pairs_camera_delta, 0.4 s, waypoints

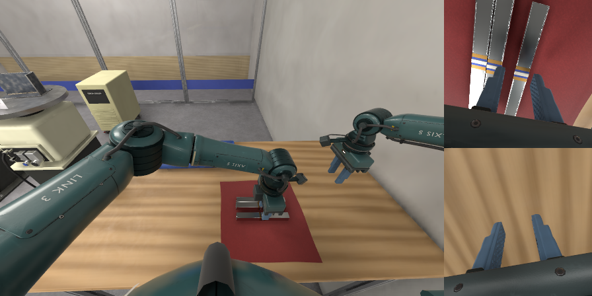R 388 92 550, 1 76 65, 0 -65 76, 36. L 134 196 513, 0 75 66, 0 66 -75, 34. Base. Camera 528, 0 -76 -65

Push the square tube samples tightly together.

R: position x=+0 y=+0 z=+0 | L: position x=+0 y=-10 z=+6 rotation rx=+0.0 ry=+0.0 rz=+0.0 grip=+35
